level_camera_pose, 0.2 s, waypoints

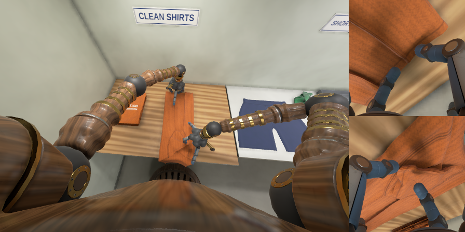R 114 839 255, -34 94 3, -94 -34 -4, 44, tips 0 -32 179, 142 0 162, 0 32 179, -146 0 157. L 7 855 757, -12 98 13, -99 -14 9, 44, tips 0 32 179, 143 0 160, 0 -31 179, -146 0 157. Base. Head 5 60. Camera 1699, 0 87 50, 100 0 0
R528710314466594503406466496044t500500500i500500500m500500500r500500500 L502714439488598513401486509044t500500500i500500500m500500500r500500500 B500500500 E500500

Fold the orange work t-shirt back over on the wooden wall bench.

R530706315469595503405469494045i504500496m500501500 L502713439488598513401487508045i503500497m500499500r501500501
